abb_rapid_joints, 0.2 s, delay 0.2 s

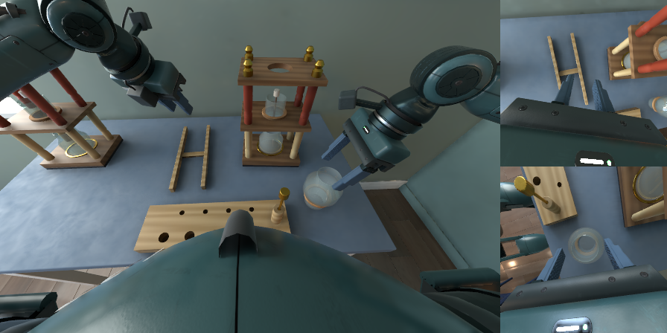R joints 90 73 -77 133 107 -81 -25, 328 -200 147, 2 34 -94, 100 -7 0, 74. L joints 91 48 -69 117 78 -89 48, 478 146 220, 47 -18 -86, -34 -94 0, 36. Torso joints 230. Base. Head -3 50. Camera 106 -4 433, 64 -3 -77, -5 -100 0
T_ROB_R: MoveAbsJ [89.6,72.6,-76.5,132.6,107.4,-81.5,-25.2], vmax, fine, tool0;
T_ROB_R: g_MoveTo 74.4;
T_ROB_L: MoveAbsJ [91.4,47.5,-68.9,117.2,78.2,-89.0,47.9], vmax, fine, tool0;
T_ROB_L: g_MoveTo 35.9;
Set_torso [229.9];
Set_base [0.0,0.0,0.0];
Set_head [-2.9,50.0];

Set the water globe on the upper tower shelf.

T_ROB_R: MoveAbsJ [86.2,73.2,-78.4,133.3,103.3,-78.4,-26.1], vmax, fine, tool0;
